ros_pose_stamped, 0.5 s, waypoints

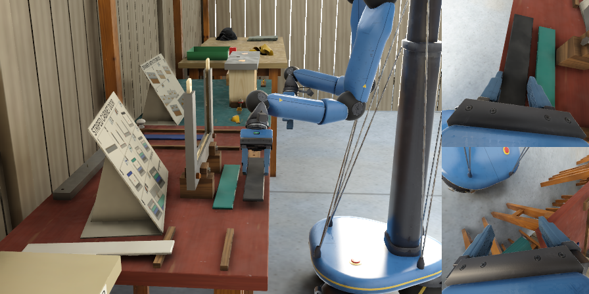R 341 -221 0, 8 56 -83, 19 81 56, 94. L 453 495 43, 0 64 -77, 100 0 0, 52. Base. Camera 403 1893 555, 10 -95 -30, -99 -10 -1
right_pose: {position: {x: 0.3408, y: -0.2205, z: 0.0004}, orientation: {x: 0.103, y: 0.950, z: 0.294, w: 0.009}}
right_gripper: {position: 0.0940}
left_pose: {position: {x: 0.4527, y: 0.4948, z: 0.0426}, orientation: {x: -0.665, y: -0.666, z: -0.241, w: 0.238}}
left_gripper: {position: 0.0524}
base: {forward: 0.0000, left: 0.0000, turn_left: 0.000}

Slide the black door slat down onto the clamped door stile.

right_pose: {position: {x: 0.3407, y: -0.2207, z: 0.0004}, orientation: {x: 0.103, y: 0.950, z: 0.294, w: 0.009}}
left_pose: {position: {x: 0.4531, y: 0.4894, z: 0.0882}, orientation: {x: -0.665, y: -0.665, z: -0.241, w: 0.239}}
left_gripper: {position: 0.0426}
base: {forward: 0.0000, left: 0.0001, turn_left: 0.000}
